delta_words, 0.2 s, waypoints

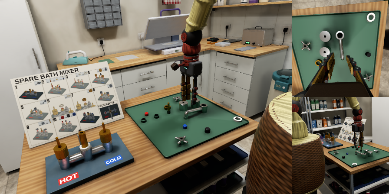R 175 386 779, 0 100 0, 43 0 -90, 43. Base. Camera 486, -3 42 91, 100 7 0

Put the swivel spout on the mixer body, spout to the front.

R right 46 down 12 away 23 tipaway 0 B500500500
